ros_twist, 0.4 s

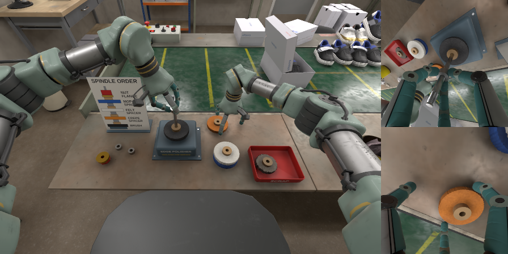R 612 -168 806, 0 0 -100, 0 100 0, 122, tips 0 -69 146, 60 34 147, -59 34 147. L 512 58 994, 0 -34 -94, 0 94 -34, 19, tips 0 16 144, 17 -10 145, -14 -9 144. Base. Head 0 50. Camera 104 0 1384, 64 0 -77, 0 -100 0

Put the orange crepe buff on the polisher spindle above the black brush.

right_twist: {linear: {x: -0.001, y: -0.001, z: -0.001}, angular: {x: 0.00, y: 0.00, z: 0.00}}
right_gripper: {position: 0.122}
right_thumb: {thumb_x: 0.000, thumb_y: 0.000, thumb_z: 0.000}
right_index: {index_x: 0.000, index_y: 0.000, index_z: 0.000}
right_middle: {middle_x: 0.000, middle_y: 0.000, middle_z: 0.000}
left_twist: {linear: {x: -0.001, y: 0.004, z: -0.108}, angular: {x: -0.20, y: 0.00, z: 0.00}}
left_gripper: {position: 0.005}
left_thumb: {thumb_x: 0.000, thumb_y: 0.000, thumb_z: 0.000}
left_index: {index_x: 0.000, index_y: 0.000, index_z: 0.000}
left_middle: {middle_x: 0.000, middle_y: 0.000, middle_z: 0.000}
cmd_vel: {linear: {x: 0.000, y: 0.000}, angular: {z: 0.000}}
head: {pan: 0.00, tilt: 0.00}
